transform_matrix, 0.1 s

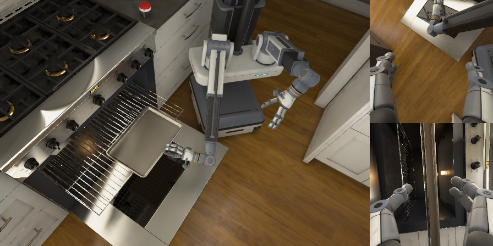R 523 -560 507, -39 -92 10, 6 8 99, 72, tips 0 -45 146, 12 44 146, -12 43 147. L 571 -74 802, 16 -55 -82, -94 16 -29, 126, tips 0 75 145, 12 -74 147, -12 -74 147. Camera 1125 -637 1805, -50 14 -85, 21 98 4
right matrix: 0.919 0.064 -0.390 0.523 -0.394 0.081 -0.916 -0.560 -0.027 0.995 0.100 0.507; gripper: 0.072; thumb: 0.000 -0.045 0.146; index: 0.012 0.044 0.146; middle: -0.012 0.043 0.147
left matrix: -0.292 -0.943 0.160 0.571 -0.817 0.159 -0.554 -0.074 0.497 -0.293 -0.817 0.802; gripper: 0.126; thumb: 0.000 0.075 0.145; index: 0.012 -0.074 0.147; middle: -0.012 -0.074 0.147

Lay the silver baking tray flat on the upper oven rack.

right matrix: 0.933 0.001 -0.361 0.545 -0.361 0.005 -0.933 -0.548 0.001 1.000 0.005 0.505; thumb: 0.000 -0.046 0.145; middle: -0.012 0.044 0.147
left matrix: -0.292 -0.943 0.161 0.571 -0.817 0.158 -0.554 -0.074 0.497 -0.293 -0.817 0.802
